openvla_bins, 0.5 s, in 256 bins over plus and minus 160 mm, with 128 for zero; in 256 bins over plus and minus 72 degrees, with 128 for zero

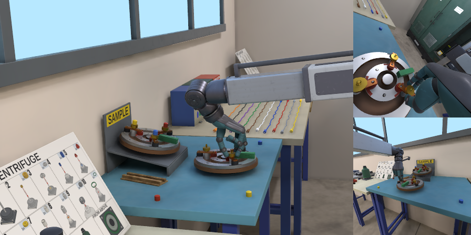R 175 111 1582, 4 98 20, 96 -9 25, 19, tips 14 30 122, 24 65 123, 6 63 123, -7 28 65, -17 31 57. Base. Camera 1369, -4 -98 -21

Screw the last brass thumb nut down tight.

128 128 128 125 51 112 81 128 123 128 128 133 128 129 134 128 128 128 132 128 128 134 128 128 128
